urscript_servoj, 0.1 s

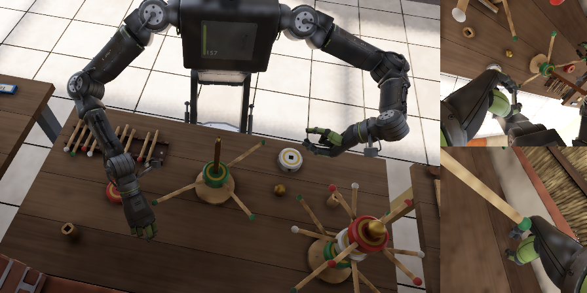R joints 41 47 -56 89 45 -32 1, 588 -228 61, 34 -3 -94, 76 59 25, 30, tips 16 25 124, 23 69 126, 7 70 125, -10 40 66, -21 39 59. L joints 44 69 -35 102 120 -96 88, 361 249 277, -45 -87 -21, -27 -9 96, 30, tips 15 -24 124, 23 -70 126, 7 -69 125, -10 -40 66, -21 -39 60. Torso joints 426. Base. Camera 893 -44 1073, -52 3 -85, -2 100 5
servoj([0.7210, 0.8269, -0.9812, 1.5528, 0.7912, -0.5605, 0.0189]) # right
rq_move(176) # right
set_thumb([0.016, 0.025, 0.124]) # right
set_index([0.023, 0.069, 0.126]) # right
set_middle([0.007, 0.070, 0.125]) # right
set_ring([-0.010, 0.040, 0.066]) # right
set_little([-0.021, 0.039, 0.059]) # right
servoj([0.7763, 1.2092, -0.6041, 1.7782, 2.0866, -1.6813, 1.5304]) # left
rq_move(175) # left
set_thumb([0.015, -0.024, 0.124]) # left
set_index([0.023, -0.070, 0.126]) # left
set_middle([0.007, -0.069, 0.125]) # left
set_ring([-0.010, -0.040, 0.066]) # left
set_little([-0.021, -0.039, 0.060]) # left
set_torso([0.426])
set_base([0.000, 0.000, 0.0000])

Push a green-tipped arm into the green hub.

servoj([0.7190, 0.8032, -0.9873, 1.5147, 0.7861, -0.5336, 0.0065]) # right
set_thumb([0.016, 0.024, 0.124]) # right
set_ring([-0.010, 0.041, 0.066]) # right
set_little([-0.022, 0.039, 0.059]) # right
set_thumb([0.015, -0.024, 0.125]) # left
set_middle([0.006, -0.069, 0.126]) # left
set_ring([-0.010, -0.041, 0.066]) # left
set_little([-0.021, -0.039, 0.059]) # left
set_base([0.000, 0.000, -0.0004])
